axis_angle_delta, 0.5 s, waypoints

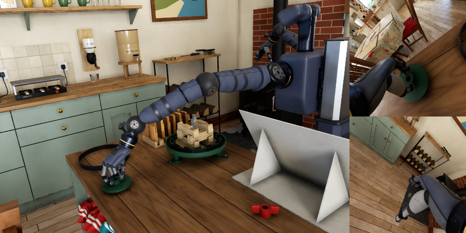R 530 -300 315, 0 0 -100, 100 0 0, 96, tips 15 -12 123, 21 106 124, 4 106 125, -13 107 122, -28 104 102. L 217 928 33, 0 0 -100, 0 -100 0, 26, tips 15 -27 124, 25 -67 125, 6 -69 125, -9 -40 59, -21 -40 53. Base. Camera -701 1223 560, 80 -51 -30, -55 -83 -7

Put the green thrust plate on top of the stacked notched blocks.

right position: 0.0 -0.3 -0.1; rotation: 1.00 0.04 -0.07 0.2; thumb: 0.0 0.0 0.0
left position: 0.0 -0.1 5.5; rotation: 0.18 0.12 -0.98 0.3; gripper: 1.1; thumb: 0.4 -3.1 -1.3; index: -0.3 1.6 -0.5; middle: -0.1 1.7 -0.7; ring: -0.1 -0.2 -0.2; little: 0.0 -0.1 -0.2
base: 0.0 0.0 0.0
